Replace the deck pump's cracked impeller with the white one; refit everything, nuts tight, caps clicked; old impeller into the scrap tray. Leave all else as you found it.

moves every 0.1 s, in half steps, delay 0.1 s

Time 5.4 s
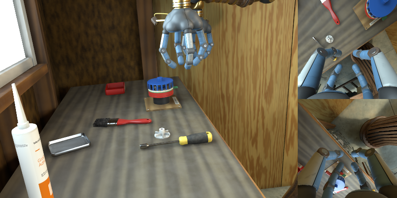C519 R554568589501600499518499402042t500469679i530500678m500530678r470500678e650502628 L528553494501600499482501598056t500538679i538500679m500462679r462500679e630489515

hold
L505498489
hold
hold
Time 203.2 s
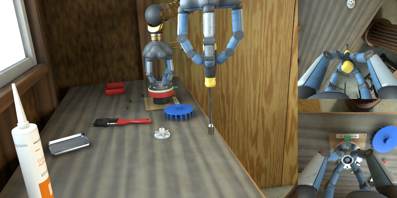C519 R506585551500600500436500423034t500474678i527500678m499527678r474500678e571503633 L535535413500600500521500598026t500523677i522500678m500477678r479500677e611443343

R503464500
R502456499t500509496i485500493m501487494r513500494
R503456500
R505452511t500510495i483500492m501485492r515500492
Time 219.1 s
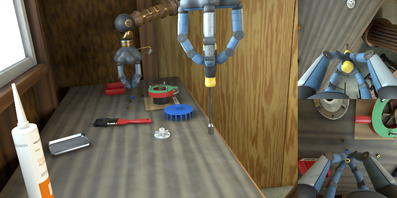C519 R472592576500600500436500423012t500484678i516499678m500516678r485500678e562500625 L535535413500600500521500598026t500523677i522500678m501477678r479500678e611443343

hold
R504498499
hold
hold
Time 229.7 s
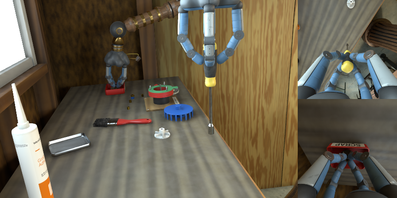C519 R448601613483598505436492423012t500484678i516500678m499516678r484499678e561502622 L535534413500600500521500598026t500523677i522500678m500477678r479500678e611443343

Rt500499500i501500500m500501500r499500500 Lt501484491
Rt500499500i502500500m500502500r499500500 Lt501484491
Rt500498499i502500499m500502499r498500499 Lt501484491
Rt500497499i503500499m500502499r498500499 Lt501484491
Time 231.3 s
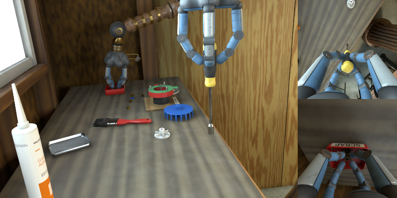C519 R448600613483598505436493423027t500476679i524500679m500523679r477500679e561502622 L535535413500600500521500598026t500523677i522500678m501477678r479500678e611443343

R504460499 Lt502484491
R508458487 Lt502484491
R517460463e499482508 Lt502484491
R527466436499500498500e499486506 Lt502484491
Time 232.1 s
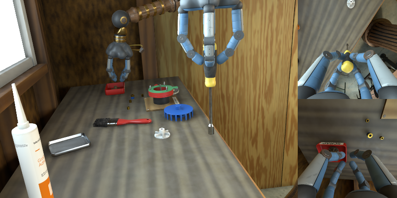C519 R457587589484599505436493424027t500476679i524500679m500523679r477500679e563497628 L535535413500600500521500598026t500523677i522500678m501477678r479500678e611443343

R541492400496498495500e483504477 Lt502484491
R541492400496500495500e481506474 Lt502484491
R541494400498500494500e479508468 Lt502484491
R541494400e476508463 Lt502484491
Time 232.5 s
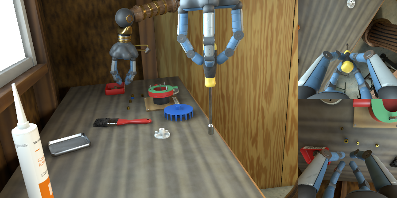C519 R466585567487599503436495423027t500476679i524500679m500523679r477500679e560498624 L535535413500600500521500598026t500523677i522500678m501477678r479500678e611443343

R540496402499500496500e473506460 Lt502484491
R541498400498500494500e474510457 Lt502484491
R540496402496498495500e474512454 Lt502484491
R541498403498498497500e475512452 Lt502484491
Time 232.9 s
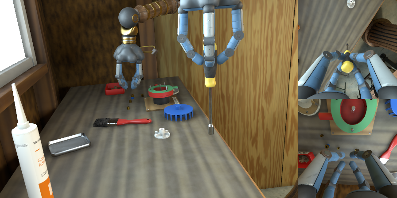C519 R474585546491600502436496423027t500476679i524500679m500523679r477500679e556499616 L535535412500600500521500598026t500523677i522500678m501477678r479500678e611443343

R541498403499500496500e471508447 Lt502484491
R541500403498500494500e470510442 Lt502484491
R540500402e473514440 Lt502484491
R540502402498500497500e476516436 Lt502484491
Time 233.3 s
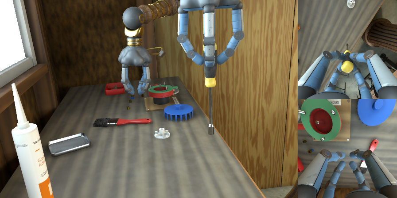C519 R482585527493600502436497423027t500476679i524500679m500523679r477500679e551501609 L535535412500600500521500598026t500523677i522500678m501477678r479500678e611443343

R541500403498500497500e474512434 Lt502484491
R541500403498500497500e475510432 Lt502484491
R541502403498498497500e477510428 Lt502484491
R541504403499498496500e479508424 Lt502484491
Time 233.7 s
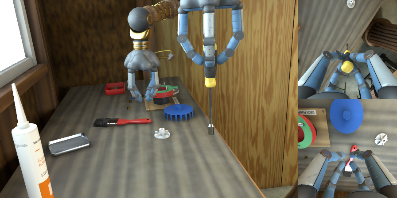C519 R491586502496600501436498423027t500476679i524500679m500523679r477500679e545504592 L535535412500600500521500598026t500523677i522500678m501477678r479500678e611443343

R541506403499500496500e482510421 Lt502484491
R541506403498500497500e487514421 Lt502484491
R539506404e489512421 Lt502484491
R536508417499500498500e491508427 Lt502484491
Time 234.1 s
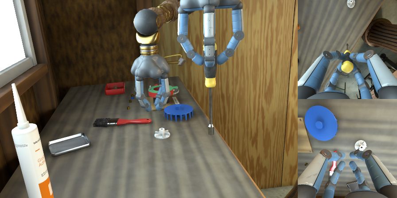C519 R499587483499600500436500423027t500476679i524500679m500523679r477500679e543505580 L535535412500600500521500598026t500523677i522500678m501477678r479500678e611443343

R530512436e496508441 Lt502484491
R519510461e499506461 Lt502484491
R509504486 Lt502484491
Lt502484491
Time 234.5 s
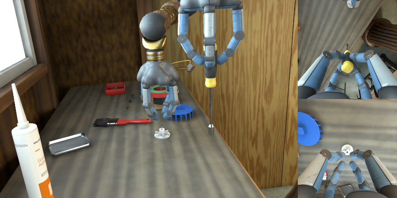C519 R504590470500600501436500423027t500476679i524500679m500523679r477500679e541507567 L535535412500600500521500598026t500523677i522500678m501477678r479500678e611443343

Lt502484491r515501492
Lt502484491
Lt502484491
Lt502484491
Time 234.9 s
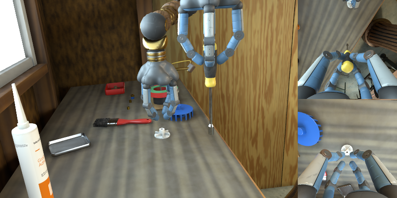C519 R504590470500600500436500423027t500476679i524500679m500523679r477500679e541507567 L535535412500600500521500598026t500523677i522500678m501477678r479500677e611443343

Lt502484491
Lt502484491
Lt502484491
Lt502484491
Lt502484491i482497491
Lt502484491
R501498504 Lt502484491
R500498507 Lt502484491
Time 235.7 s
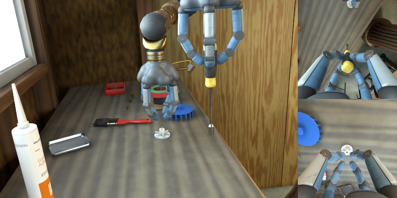C519 R504590470500600500436500423027t500476679i524500679m500523679r477500679e541507567 L535535412500600500521500598026t500523677i522500678m501477678r479500677e611443343

Lt502484491
Lt502484491
Lt502484491
R503502500 Lt502484491
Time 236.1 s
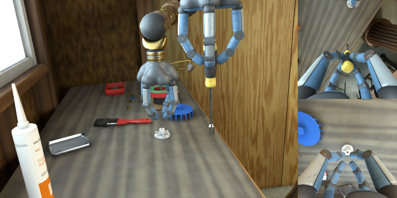C519 R503590470500600500436500423027t500476679i524500679m500523679r477500679e541507568 L535535412500600500521500598026t500523677i522500678m501477678r479500677e611443343

R504516502500506500500 Lt502484491
R502532503500514500500 Lt502484491
R501540504498516501500 Lt502484491
R504544505498512501500 Lt502484491
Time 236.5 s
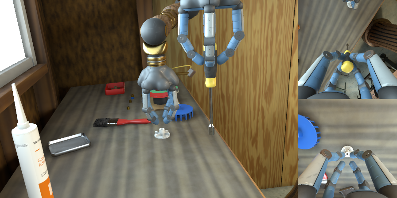C519 R504596470500600500430500428027t500476679i524500679m500523679r477500679e543511567 L535535412500600500521500598026t500523677i522500678m501477678r479500677e611443343

R504542505500506500500 Lt502484491
R502532503 Lt502484491
R501518502 Lt502484491
R501504502e498496494 Lt502484491
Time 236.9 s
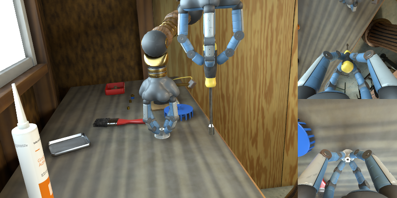C519 R504603471500600500429500430027t500476679i523500679m499523679r477500679e545514565 L535535412500600500521500598026t500523677i522500678m501477678r479500677e611443343

Lt502484491
Rt500502500i498500500m501498500r503500500 Lt502484491
Rt500508500i495500500m501495500r505500500 Lt502484491
Rt500509500 Lt502484491
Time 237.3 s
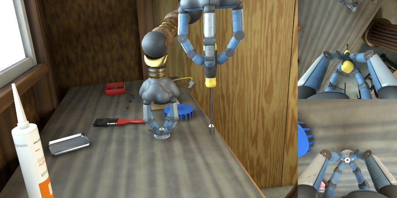C519 R504603471500600500429500430022t500479679i521500679m500521679r479500679e545514565 L535535412500600500521500598026t500523677i522500678m501477678r479500677e611443343

Rt500505500i495500500m500495500r505500500 Lt502484491i482497490
Rt500499500i495500500m500495500r505500500 Lt502484491
Rt500501500i499500500m500499500r501500500 Lt502484491
Rt500507497i493501496m500493496r507500496 Lt502484491m500524486
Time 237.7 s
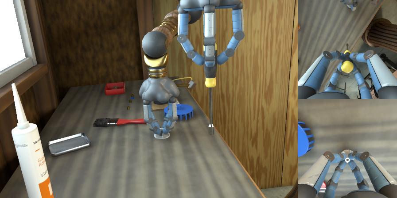C519 R504603470500600500429500430016t500482679i517499679m500518679r482499680e545514566 L535535412500600500521500598026t500523677i522500678m501477678r479500677e611443343

Rt500513493i486501491m500486491r515501490 Lt502484491
Rt500515491i481500488m500480487r520500487 Lt502484491
Rm500480488r518500489 Lt502484491
Rt500513493 Lt502484491
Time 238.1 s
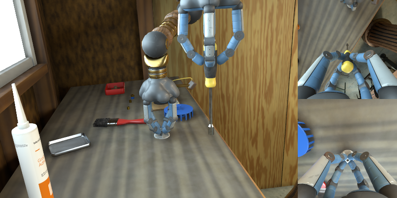C519 R504603471500600500429500430012t500486678i516499678m500517678r484499678e545514566 L535535412500600500521500598026t500523677i522500678m500477678r479500678e611443343

Lt502484491
Lt502484491
R502496503 Lt502484491
R502488503 Lt502484491
R501474504 Lt502484491
R502456513 Lt502484491
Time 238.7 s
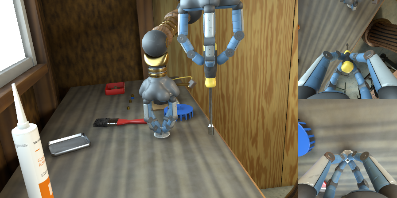C519 R504601471500600500428500430012t500486678i515499678m500517678r484499678e544513566 L535535412500600500521500598026t500523677i522500678m500477678r479500678e611443343

R504440526 Lt502484491m501524485
R503434552e494474549 Lt502484491
R503434575e498472568 Lt502484491
R503442589e506478580 Lt502484491
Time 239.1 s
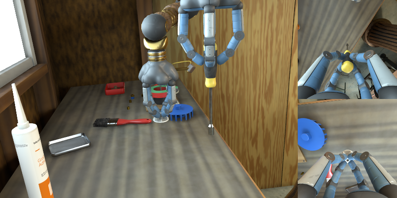C519 R504587481499600500428499430012t500486678i515499678m500517678r484499678e544508578 L535535412500600500521500598026t500523677i522500678m500477678r479500678e611443343

R505452598e513482582 Lt502484491i483498491m501524486
R506460602t500513492i483501490r517502490e520486585 Lt502484491
R504466604e524486584 Lt502484491
R505472605e529486583 Lt502484491
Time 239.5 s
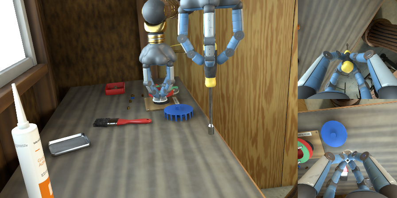C519 R505578502499600499429499430012t500486678i516500678m500518678r484500678e548505599 L535535412500600500521500598026t500523677i522500678m500477678r479500678e611443343

R505474605e533486582 Lt502484491
R505480608e538488579 Lt502484491
R505484608e541486576 Lt502484491
R505488608e546490573 Lt502484491
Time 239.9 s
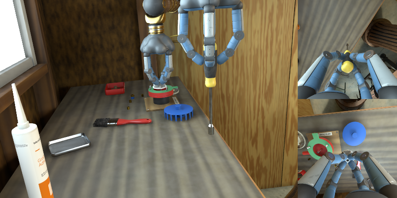C519 R506574526499600499429499430012t500486678i516500678m500518678r484500678e558502618 L535535412500600500521500598026t500523677i522500678m500477678r479500678e611443343

R506494607e548492569 Lt502484491
R506506602e549496561 Lt502484491
R505518588e545502549 Lt502484491
R504526556e529506526 Lt502484491
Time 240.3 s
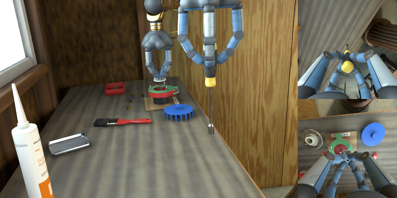C519 R506575548500600499429499430012t500486678i516500678m500518678r484500678e569501632 L535534413500600500521500598026t500523677i522500678m500477678r479500678e611443343

R503528525e511512505 Lt502484491
R502518506e499508496 Lt502484491
Re494500495 Lt502484491
Lt502484491
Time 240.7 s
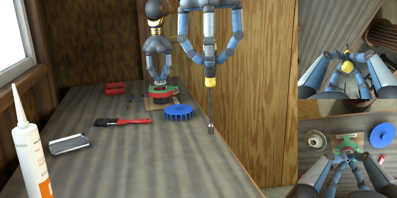C519 R507579551500600500429500430012t500486678i516500678m500518678r484500678e571502634 L534535413500600500521500598026t500523677i522500678m500477678r479500678e611443343

Lt502484491
Lt502484491
Lt502484491
R502498499 Lt502484491
Lt502484491
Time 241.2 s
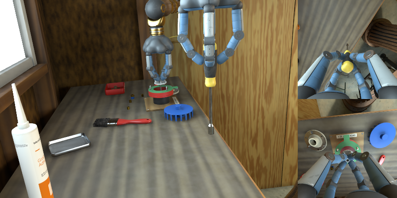C519 R507579551500600500429500430012t500486678i516500678m500518678r484500678e571502633 L535535413500600500521500598026t500523677i522500678m500477678r479500678e611443343

Lt502484491
Lt502484491
Lt502484491
Lt502484491
R503502500 Lt502484491
R502506499 Lt502484491
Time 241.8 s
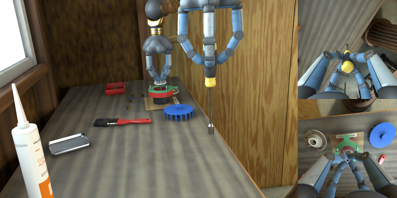C519 R507579551500600500429500430012t500486678i516500678m500518678r484500678e571502633 L535535413500600500521500598026t500523677i522500678m500477678r479500678e611443343

R502508499 Lt502484491
R503506500 Lt502484491
R503504500 Lt502484491
Lt502484491
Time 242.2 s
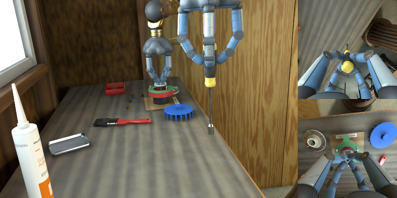C519 R506581551500600500428500430012t500486678i516500678m500518678r484500678e571503633 L535535413500600500521500598026t500523677i522500678m500477678r479500678e611443343

R503500498 Lt502484491
R504500499 Lt501484491m502524486
Lt501484491
R504498502i484500490m500479487r516502490 Lt501484491
